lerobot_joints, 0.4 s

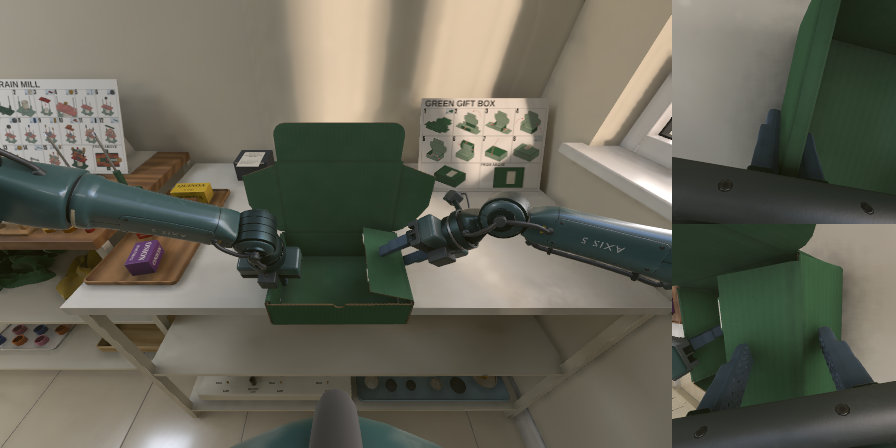R joints 77 57 -88 108 -86 42 39, 491 -127 92, 29 62 -73, 21 -78 -59, 62. L joints 101 30 -122 108 -111 59 85, 484 124 22, 34 1 -94, 0 -100 -1, 9. Torso joints 340. Base. Head 0 39. Camera 114 0 480, 78 0 -63, 0 -100 0
{"right_j1.pos": 77.3, "right_j2.pos": 57.0, "right_j3.pos": -87.7, "right_j4.pos": 108.4, "right_j5.pos": -85.9, "right_j6.pos": 42.4, "right_j7.pos": 39.1, "right_grip.pos": 57, "left_j1.pos": 101.1, "left_j2.pos": 30.4, "left_j3.pos": -122.2, "left_j4.pos": 107.6, "left_j5.pos": -110.7, "left_j6.pos": 58.9, "left_j7.pos": 85.1, "left_grip.pos": 8, "t1.pos": 340.3, "forward.pos": 0.0, "left.pos": 0.0, "turn_left.pos": 0.0, "pan.pos": 0.0, "tilt.pos": 39.0}

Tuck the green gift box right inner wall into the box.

{"right_j1.pos": 81.5, "right_j2.pos": 51.2, "right_j3.pos": -92.5, "right_j4.pos": 110.8, "right_j5.pos": -103.2, "right_j6.pos": 51.3, "right_j7.pos": 58.3, "right_grip.pos": 53, "left_j1.pos": 100.5, "left_j2.pos": 30.1, "left_j3.pos": -122.8, "left_j4.pos": 107.8, "left_j5.pos": -113.0, "left_j6.pos": 58.6, "left_j7.pos": 86.2, "left_grip.pos": 0, "t1.pos": 339.7, "forward.pos": 0.1, "left.pos": -0.1, "turn_left.pos": 0.0, "pan.pos": -0.1, "tilt.pos": 39.0}
